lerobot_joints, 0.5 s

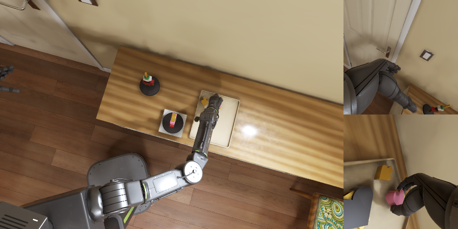R joints -13 58 3 56 40 -20 -6, 340 -737 31, -11 -47 -87, 97 -26 2, 38, tips 13 14 104, 21 64 105, 5 64 105, -8 33 51, -18 33 46. L joints 77 41 -54 106 72 -64 96, 564 38 490, 2 -85 -53, -97 -15 20, 81, tips 13 10 103, 18 -89 104, 3 -89 105, -11 -90 102, -24 -88 86. Torso joints 811. Base. Camera 192 -432 1357, 12 -4 -99, -27 -96 1
{"right_j1.pos": -13.0, "right_j2.pos": 58.1, "right_j3.pos": 3.3, "right_j4.pos": 55.8, "right_j5.pos": 40.4, "right_j6.pos": -20.4, "right_j7.pos": -6.1, "right_grip.pos": 47, "right_thumb_x.pos": 13.0, "right_thumb_y.pos": 13.6, "right_thumb_z.pos": 104.3, "right_index_x.pos": 20.5, "right_index_y.pos": 64.1, "right_index_z.pos": 105.2, "right_middle_x.pos": 5.5, "right_middle_y.pos": 63.6, "right_middle_z.pos": 105.0, "right_ring_x.pos": -8.2, "right_ring_y.pos": 33.3, "right_ring_z.pos": 50.6, "right_little_x.pos": -17.7, "right_little_y.pos": 33.0, "right_little_z.pos": 45.6, "left_j1.pos": 77.4, "left_j2.pos": 40.7, "left_j3.pos": -54.1, "left_j4.pos": 106.3, "left_j5.pos": 71.8, "left_j6.pos": -64.1, "left_j7.pos": 96.1, "left_grip.pos": 100, "left_thumb_x.pos": 12.6, "left_thumb_y.pos": 10.3, "left_thumb_z.pos": 103.3, "left_index_x.pos": 17.8, "left_index_y.pos": -89.0, "left_index_z.pos": 104.3, "left_middle_x.pos": 3.4, "left_middle_y.pos": -89.5, "left_middle_z.pos": 105.3, "left_ring_x.pos": -10.6, "left_ring_y.pos": -90.1, "left_ring_z.pos": 102.1, "left_little_x.pos": -23.6, "left_little_y.pos": -87.9, "left_little_z.pos": 85.7, "t1.pos": 811.4, "forward.pos": 0.0, "left.pos": 0.0, "turn_left.pos": 0.0}

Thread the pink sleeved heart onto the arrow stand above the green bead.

{"right_j1.pos": -36.2, "right_j2.pos": 62.5, "right_j3.pos": 28.6, "right_j4.pos": 74.6, "right_j5.pos": 50.6, "right_j6.pos": -24.1, "right_j7.pos": 4.2, "right_grip.pos": 28, "right_thumb_x.pos": 15.0, "right_thumb_y.pos": 36.8, "right_thumb_z.pos": 99.2, "right_index_x.pos": 19.0, "right_index_y.pos": 52.1, "right_index_z.pos": 103.0, "right_middle_x.pos": 5.2, "right_middle_y.pos": 52.6, "right_middle_z.pos": 101.9, "right_ring_x.pos": -8.2, "right_ring_y.pos": 33.8, "right_ring_z.pos": 48.6, "right_little_x.pos": -17.7, "right_little_y.pos": 34.0, "right_little_z.pos": 43.9, "left_j1.pos": 77.4, "left_j2.pos": 40.7, "left_j3.pos": -54.1, "left_j4.pos": 106.3, "left_j5.pos": 71.9, "left_j6.pos": -64.1, "left_j7.pos": 96.0, "left_grip.pos": 100, "left_thumb_x.pos": 12.6, "left_thumb_y.pos": 10.3, "left_thumb_z.pos": 103.3, "left_index_x.pos": 17.8, "left_index_y.pos": -89.0, "left_index_z.pos": 104.3, "left_middle_x.pos": 3.4, "left_middle_y.pos": -89.5, "left_middle_z.pos": 105.3, "left_ring_x.pos": -10.6, "left_ring_y.pos": -90.1, "left_ring_z.pos": 102.1, "left_little_x.pos": -23.6, "left_little_y.pos": -87.9, "left_little_z.pos": 85.8, "t1.pos": 811.3, "forward.pos": 0.0, "left.pos": 0.0, "turn_left.pos": 0.0}
